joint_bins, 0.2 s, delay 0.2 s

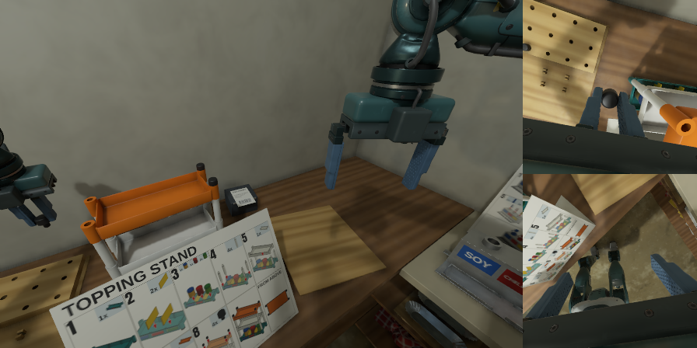R joints 132 41 -102 105 -55 98 -117, 383 -162 1264, 0 0 -100, 0 -100 0, 110. L joints 111 77 -105 91 88 -89 44, 461 493 1112, 14 9 -99, 50 -86 -1, 22. Torso joints 479. Base. Camera 119 1 1431, 86 1 -51, 1 -100 0

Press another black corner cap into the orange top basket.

128 128 128 128 128 128 128 255 131 109 135 122 134 118 141 0 128 128 128 128
